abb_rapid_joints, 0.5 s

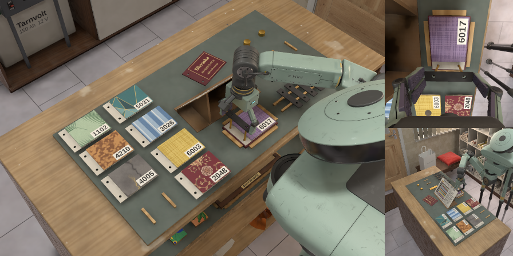R joints 99 110 -68 130 -61 93 -49, 515 -153 95, 0 0 -100, -100 10 0, 99. Torso joints 600. Base. Camera 31 569 1198, 41 -44 -80, -74 -68 -1
MoveAbsJ [99.1,109.7,-67.7,129.7,-60.7,93.3,-49.0], vmax, fine, tool0;
g_MoveTo 99.5;
Set_torso [600.2];
Set_base [0.0,0.0,0.0];

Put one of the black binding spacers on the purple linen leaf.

MoveAbsJ [98.7,106.5,-75.1,133.7,-67.9,88.9,-47.5], vmax, fine, tool0;
g_MoveTo 89.6;
Set_base [0.1,0.0,0.0];
